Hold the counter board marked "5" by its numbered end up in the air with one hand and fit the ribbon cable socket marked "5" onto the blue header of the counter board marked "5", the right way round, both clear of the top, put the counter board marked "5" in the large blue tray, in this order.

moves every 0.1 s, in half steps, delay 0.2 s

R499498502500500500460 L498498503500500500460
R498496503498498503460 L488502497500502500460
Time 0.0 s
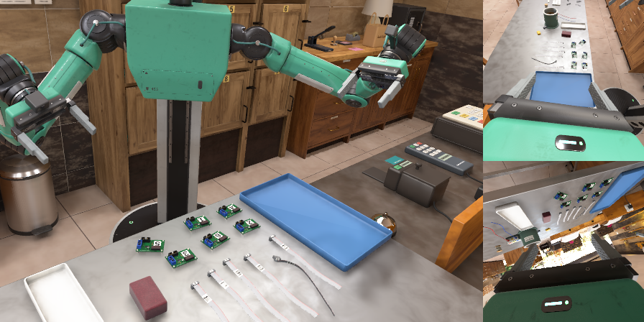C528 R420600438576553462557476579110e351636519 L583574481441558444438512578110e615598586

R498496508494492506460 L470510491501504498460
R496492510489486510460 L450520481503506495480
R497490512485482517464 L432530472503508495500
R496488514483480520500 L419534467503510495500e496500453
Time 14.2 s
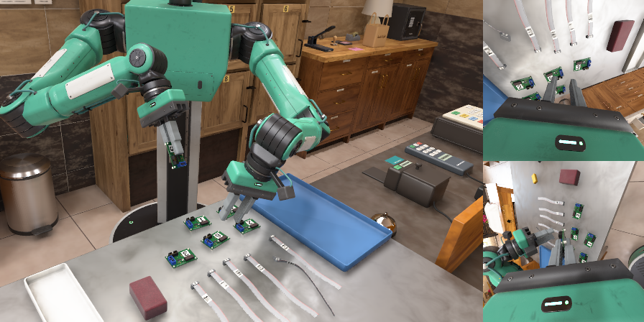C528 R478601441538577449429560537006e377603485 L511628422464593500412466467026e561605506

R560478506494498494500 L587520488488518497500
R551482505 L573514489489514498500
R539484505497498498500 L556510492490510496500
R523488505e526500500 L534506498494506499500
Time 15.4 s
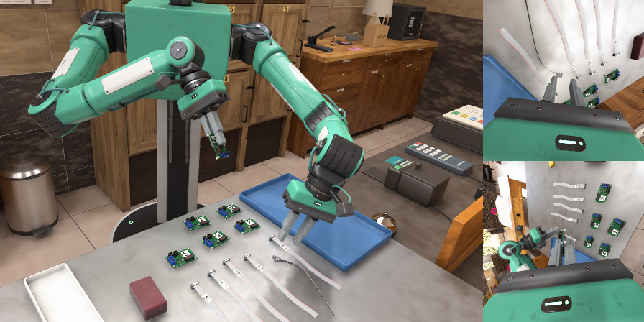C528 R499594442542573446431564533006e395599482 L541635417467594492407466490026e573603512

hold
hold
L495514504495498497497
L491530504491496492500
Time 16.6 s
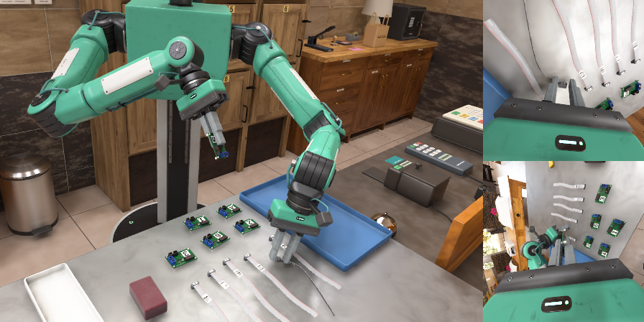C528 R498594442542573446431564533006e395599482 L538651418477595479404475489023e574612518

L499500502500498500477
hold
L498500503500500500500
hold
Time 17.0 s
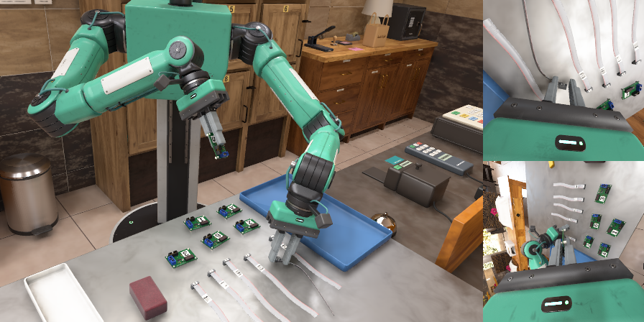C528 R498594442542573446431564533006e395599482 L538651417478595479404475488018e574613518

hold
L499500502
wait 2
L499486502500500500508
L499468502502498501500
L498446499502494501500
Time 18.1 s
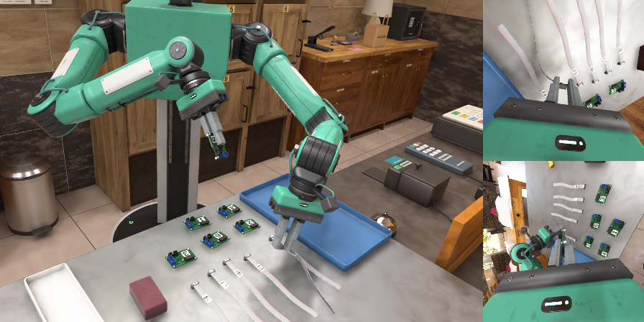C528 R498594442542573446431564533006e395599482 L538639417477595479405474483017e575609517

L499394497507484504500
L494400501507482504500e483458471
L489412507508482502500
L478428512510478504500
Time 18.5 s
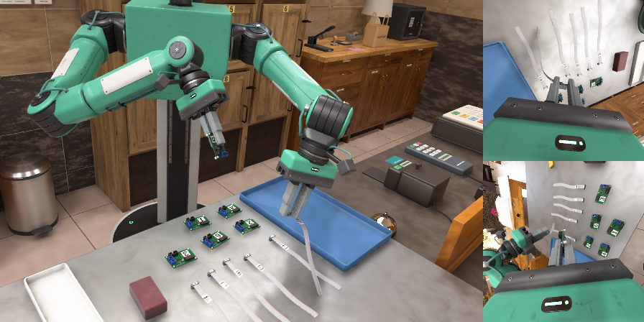C528 R498594442542573446431564533006e395599482 L539616416476595482409472471017e574598511

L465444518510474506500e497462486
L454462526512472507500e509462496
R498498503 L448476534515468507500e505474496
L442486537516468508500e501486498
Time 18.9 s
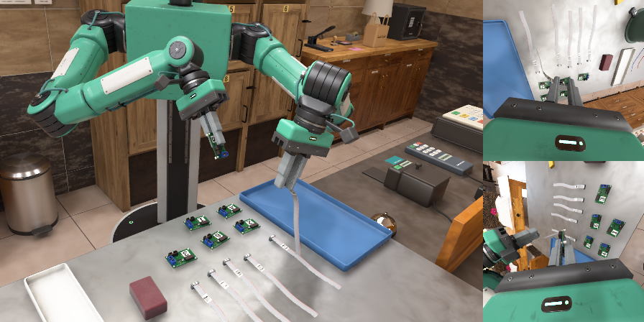C528 R498594442542573446431564533006e395599482 L533602419476596485417471453017e573590508

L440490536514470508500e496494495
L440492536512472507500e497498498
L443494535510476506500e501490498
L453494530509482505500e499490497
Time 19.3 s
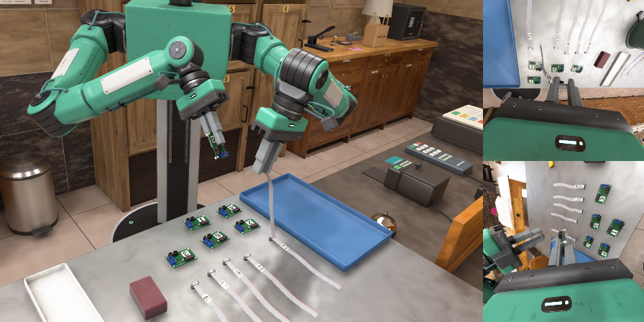C528 R498594442542573446431564533006e395599482 L521599427473596489433473431017e574587508

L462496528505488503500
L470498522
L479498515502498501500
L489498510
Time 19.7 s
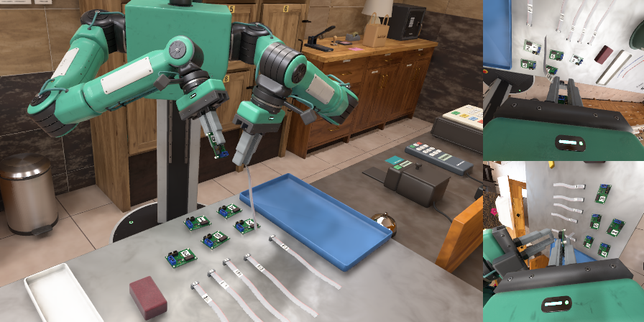C528 R498594442542573446431564533006e395599482 L511599433471595490442474422017e575585508

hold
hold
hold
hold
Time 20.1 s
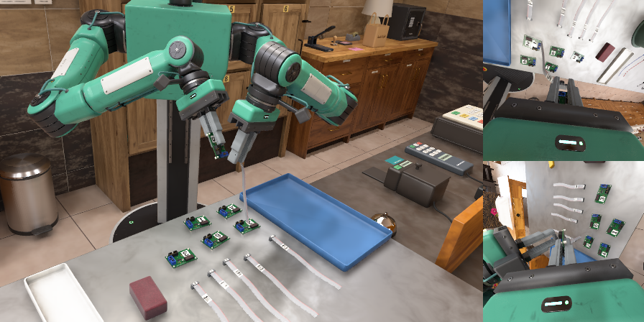C528 R498594442542573446431564533006e395599482 L509599434471595490443475422017e574586508

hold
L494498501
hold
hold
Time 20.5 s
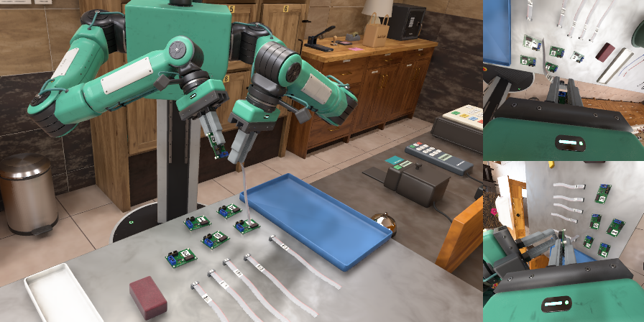C528 R498594442542573446431564533006e395599482 L509599434471595490443475422017e574586508

hold
hold
hold
hold
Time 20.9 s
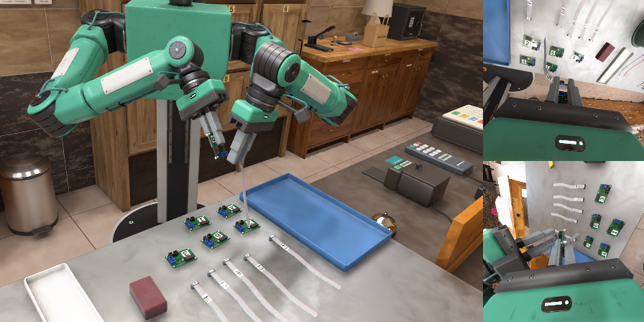C528 R498594442542573446431564533006e395599482 L509599434471595490443475422017e574586507

hold
hold
hold
hold
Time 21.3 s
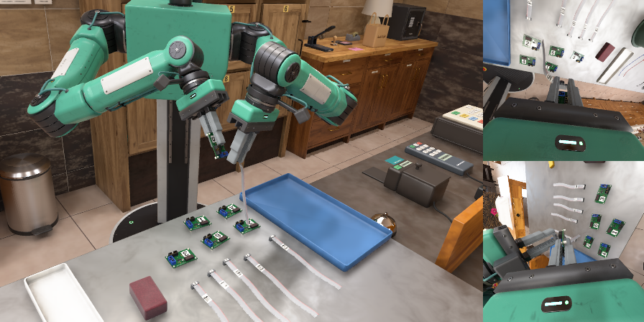C528 R498594442542573446431564533006e395599482 L509599434471595490443475422017e574586507

hold
hold
hold
hold
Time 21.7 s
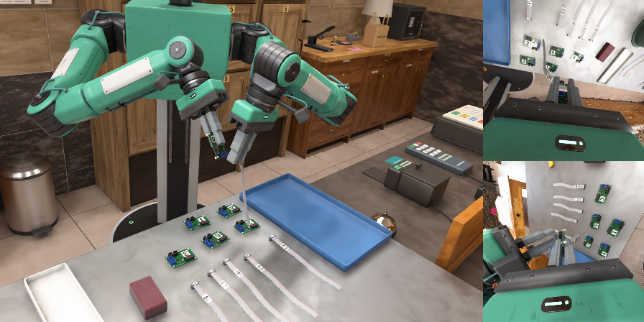C528 R498594442542573446431564533006e395599482 L509599434471595490443475422017e574586507

hold
hold
hold
hold
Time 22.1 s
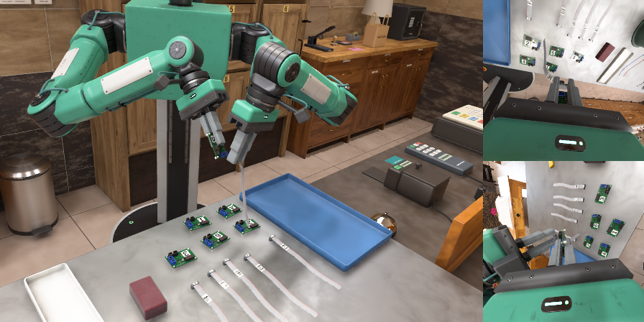C528 R498594442542573446431564533006e395599482 L509599434471595490443475422017e574586507

hold
hold
L492502505500500500509
L488506509
L486508510501502503500
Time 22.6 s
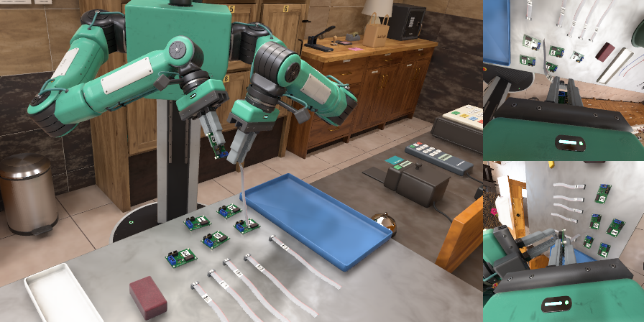C528 R498594442542573446431564533006e395599482 L509599434471595490443475422017e574586507

L486506510
L488502509
L491500506
L494496506
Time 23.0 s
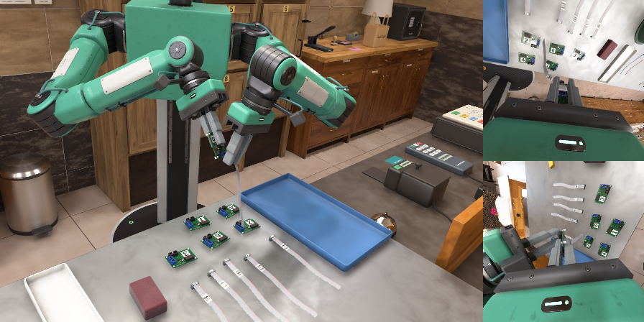C528 R498594442542573446431564533006e395599482 L506601436470595491443474422017e574588508

L494492506
L497490505
L497488505
L497488505
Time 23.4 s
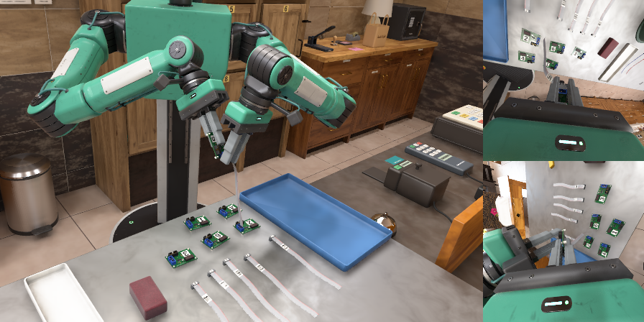C528 R498594442542573446431564533006e395599482 L505600436470595491443474422017e574588508

L497490505
L497490505
hold
hold
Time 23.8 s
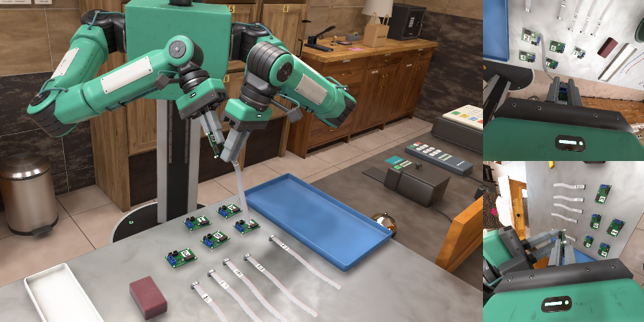C528 R498594442542573446431564533006e395599481 L505599437470595491443474422017e574587508

hold
L498496503
L499498502
L503496499
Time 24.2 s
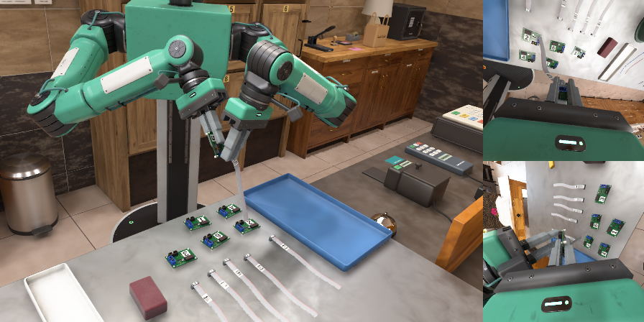C528 R498594442542573446431564533006e395599481 L505599437470595491443474422017e574587507

L507492497502500501500
L508488498503500502500
L508486498502500504500
hold
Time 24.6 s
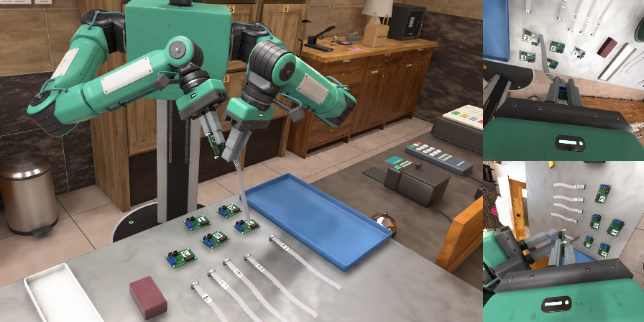C528 R498594442542573446431564533006e395599482 L506598436469595492443474422017e574587507

hold
hold
hold
hold
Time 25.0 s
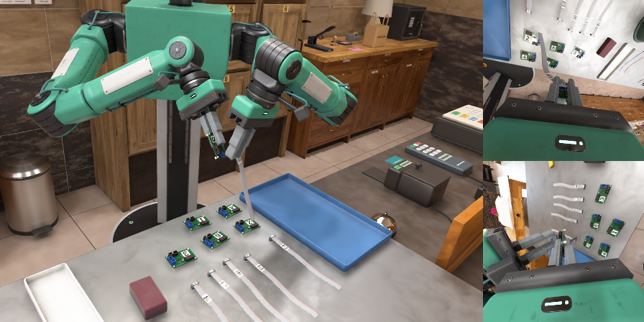C528 R498594442542573446431564533006e395599482 L508597436468594493443474422017e574586507

hold
hold
hold
hold
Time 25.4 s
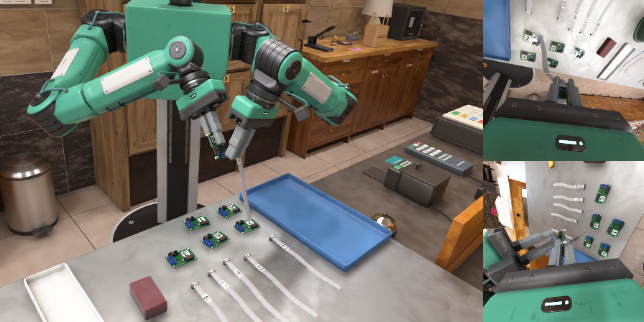C528 R498594442542573446431564533006e395599482 L508597436468594493443474422017e574586507

hold
hold
hold
hold
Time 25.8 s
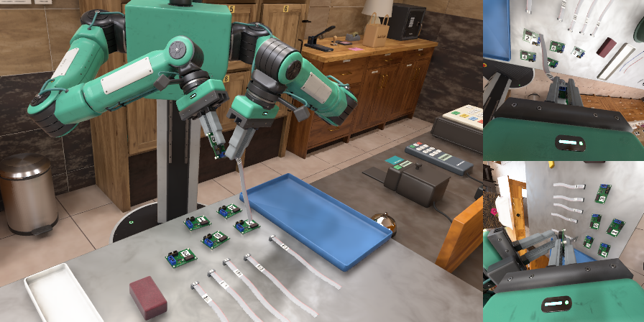C528 R498594442542573446431564533006e395599482 L508597436468594493443474422017e574586507

hold
hold
hold
hold
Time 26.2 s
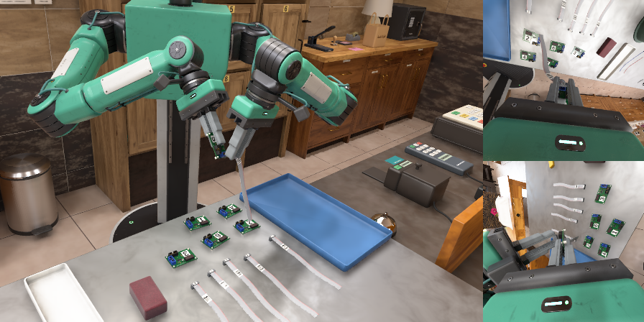C528 R498594442542573446431564533006e395599482 L508597436468594493443474422017e574586507

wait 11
L496502502499500497500
L495508504498500496500
L491508506496500495500
L491506506496498495500
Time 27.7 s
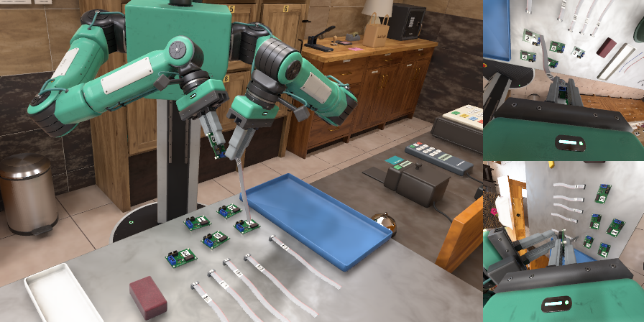C528 R498594442542573446431564533006e395599482 L507597436468595492443475422017e574586507

L491500506
L494496506
L494494506
L494492506
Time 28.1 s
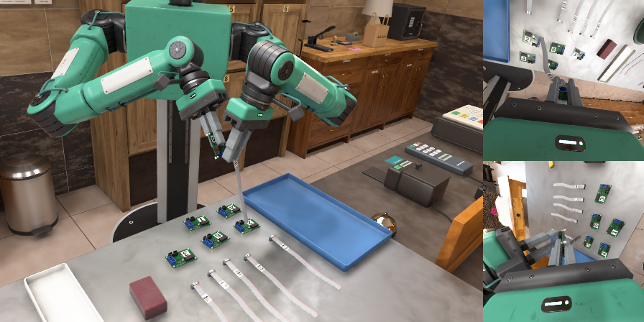C528 R498594442542573446431564533006e395599482 L506599437471595490443474422017e574587508

hold
L496494507
hold
L495494504
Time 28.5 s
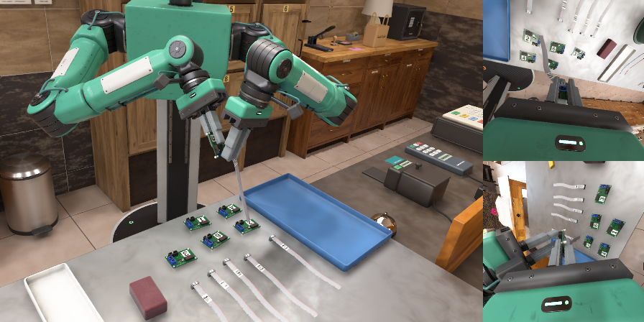C528 R498594442542573446431564533006e395599481 L506598437471595490443475422017e574586507

L497496501
L500496500
L506494499501502503500
L507490500502502504500
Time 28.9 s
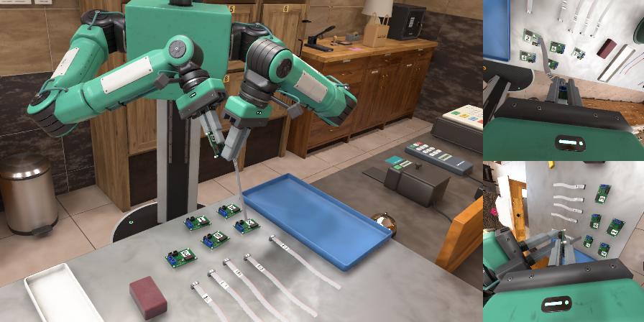C528 R498594442542573446431564533006e395599481 L506598437471595490443475422017e574586507

L506490499502500504500
L503492499502500504500
hold
hold
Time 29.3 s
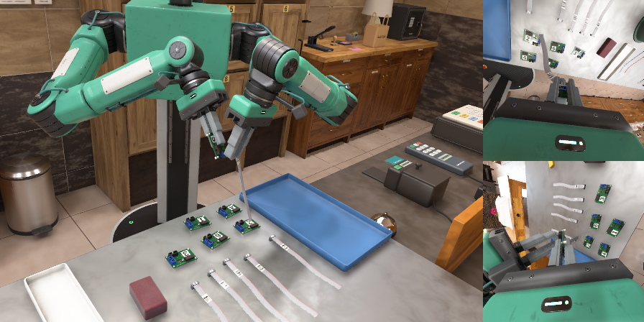C528 R498594442542573446431564533006e395599482 L507597436469595492443474422017e574586508

hold
hold
hold
L495496504497500498506
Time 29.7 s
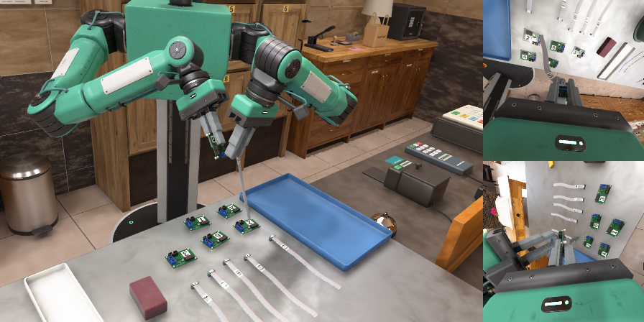C528 R498594442542573446431564533006e395599482 L507596436468594492443474422017e574586508

L493496507495500497500
L492496509495500497500
L493498507
L491500506
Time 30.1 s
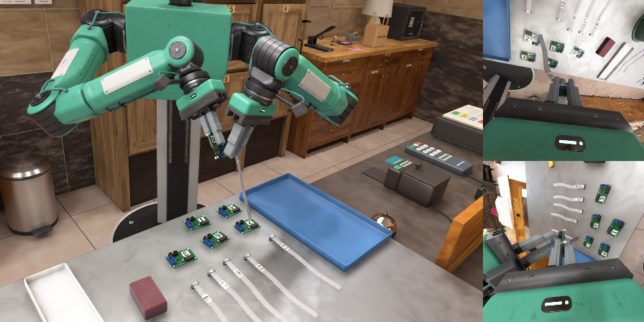C528 R498594442542573446431564533006e395599482 L507596437469595490443473423017e575586508

L492502505
L492502505
L495502504
L495500504
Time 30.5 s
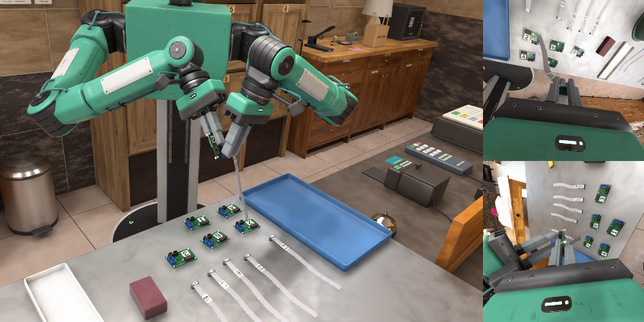C528 R498594442542573446431564533006e395599482 L505597438470595489443473423017e575586508

hold
hold
L492504505500500500490
L490506505
L489508507500502500500
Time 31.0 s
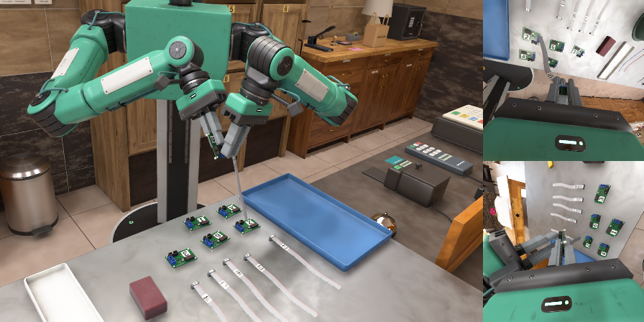C528 R498594442542573446431564533006e395599482 L505597438470595489443473423017e575586508

L489508507
hold
hold
L493500503
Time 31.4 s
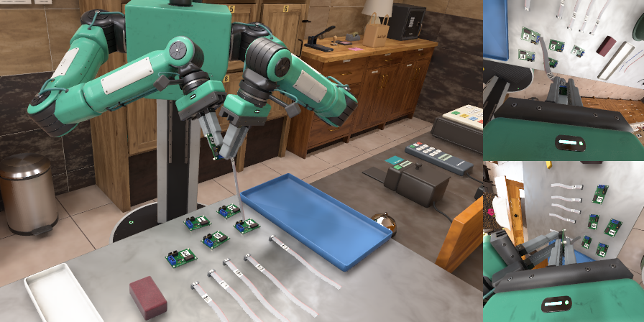C528 R498595442540574446430563534006e395599481 L504598438470595488443473423016e575587508

L496498502
hold
L495500504
hold
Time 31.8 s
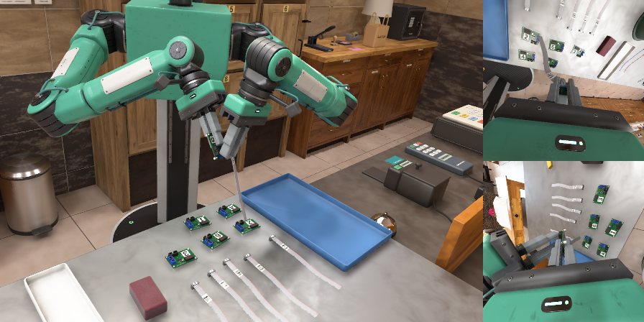C528 R498594442541574446430563534006e395599481 L505597438470595489442473423016e575587508

hold
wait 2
L498498503
L501496503500500500510
L501496503500500500507
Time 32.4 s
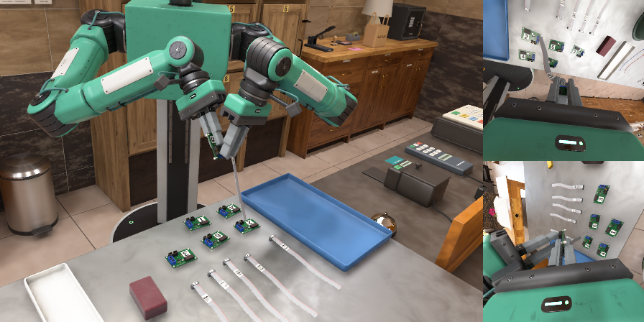C528 R498594442541574446430563533006e395599481 L505597438470595489442473423016e575587508

hold
hold
hold
hold
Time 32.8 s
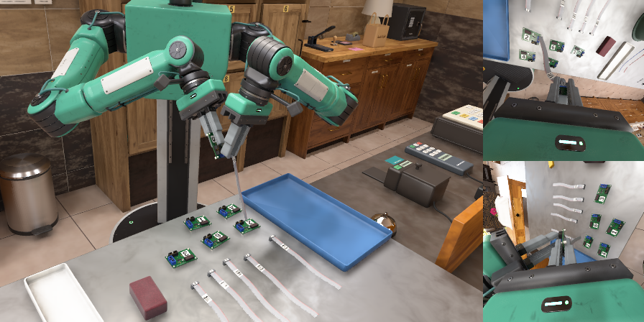C528 R498594442542573446431564533006e395599481 L505597438470595489442473423016e575586508

L499498502502500501500
L505494496507502507500
L510492492512504512500
L508494495509502508500
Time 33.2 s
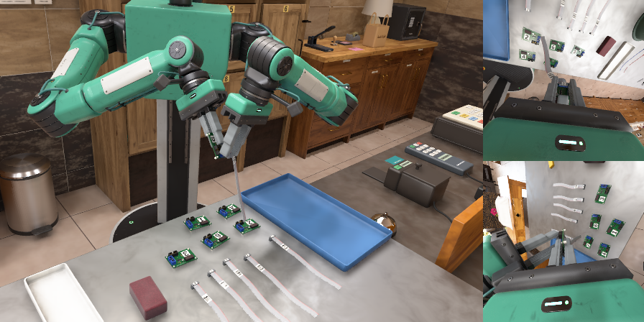C528 R498594442542573446431564533006e395599482 L505597438470595489443473423023e575586508

hold
hold
L498496503498500499484
L499498502
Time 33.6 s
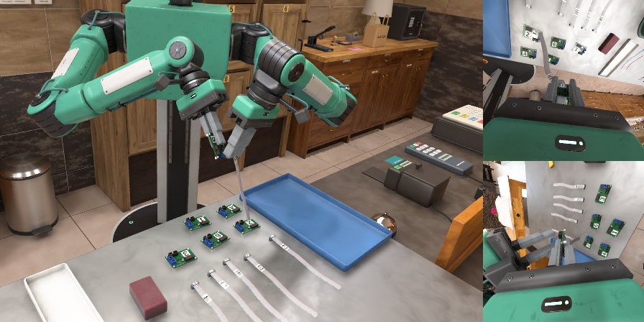C528 R498594442542573446431564533006e395599482 L507596437464593496443475422023e574586507

L499498502500500500500
hold
L496498502
L492502505
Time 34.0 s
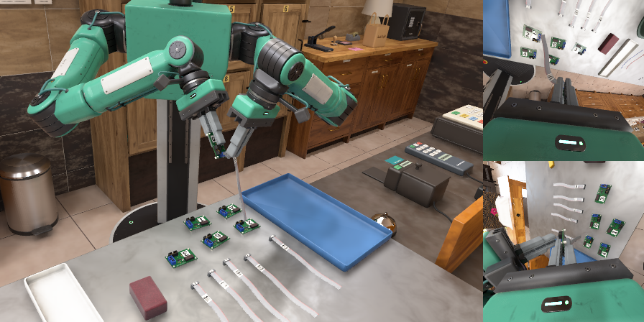C528 R498594442542573446431564533006e395599482 L507596437464593496443474422005e574586508

L489508507
L486510508
L483512508
L482516510
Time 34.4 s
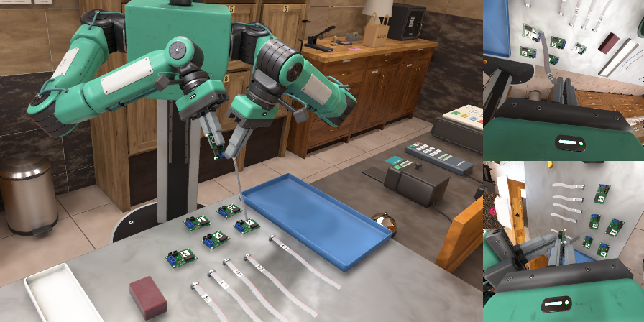C528 R498595442541574446430564533006e395599482 L506597437464593495443474422005e574587508

L480518509
L479520511
L477520511
L479518511
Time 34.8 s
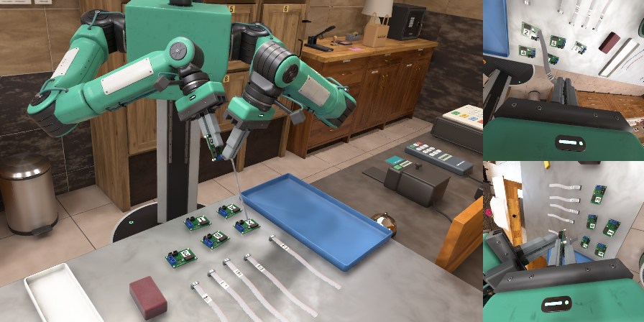C528 R497596443539575447429561535006e395599481 L505598437465593495443474422005e574588508

hold
L491506506
L499498502502502501519
L504494500
